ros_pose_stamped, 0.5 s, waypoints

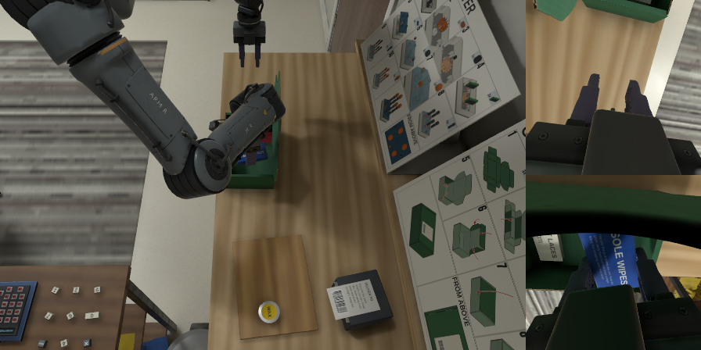R 295 -100 886, 0 0 -100, 23 -97 0, 54. L 299 194 961, 0 -26 -97, -100 0 0, 36. Base. Camera 316 -733 1831, 2 51 -86, 100 -1 1
right_pose: {position: {x: 0.2948, y: -0.1000, z: 0.8860}, orientation: {x: -0.994, y: -0.114, z: 0.001, w: 0.001}}
right_gripper: {position: 0.0539}
left_pose: {position: {x: 0.2988, y: 0.1937, z: 0.9611}, orientation: {x: 0.703, y: -0.700, z: 0.092, w: 0.091}}
left_gripper: {position: 0.0360}
base: {forward: 0.0000, left: 0.0000, turn_left: 0.000}

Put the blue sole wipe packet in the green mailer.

right_pose: {position: {x: 0.2954, y: -0.0450, z: 0.8310}, orientation: {x: -1.000, y: 0.000, z: 0.001, w: 0.002}}
right_gripper: {position: 0.0492}
left_pose: {position: {x: 0.2979, y: 0.1931, z: 0.9605}, orientation: {x: 0.703, y: -0.699, z: 0.093, w: 0.091}}
base: {forward: -0.0002, left: -0.0002, turn_left: 0.000}
